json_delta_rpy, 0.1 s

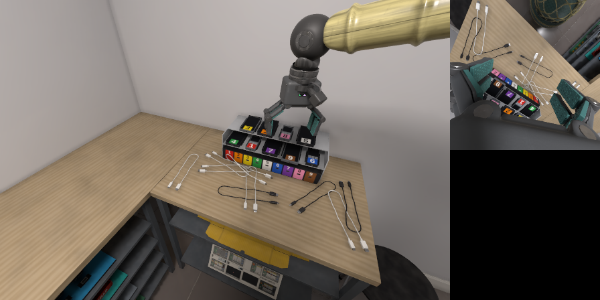R 612 -175 353, 0 0 -100, 0 100 0, 112. Base. Head 1 38. Camera 137 1 649, 79 1 -61, 2 -100 0

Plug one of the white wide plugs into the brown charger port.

{"arm": {"position": {"x": -6.5, "y": -11.4, "z": -10.3}, "grip": 0.64}, "base": {"forward": -0.4, "left": 0.0, "turn_left": 0.0}}
